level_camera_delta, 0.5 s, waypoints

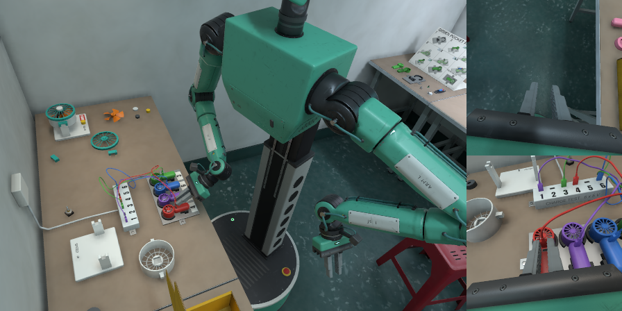R -116 1050 823, -75 57 -33, -42 -2 91, 11. L 400 933 493, 20 84 -51, -93 1 -36, 22. Base. Camera 1126, 7 69 72, 100 -9 0

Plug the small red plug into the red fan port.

R501514498499500501489 L500500500 B500500500
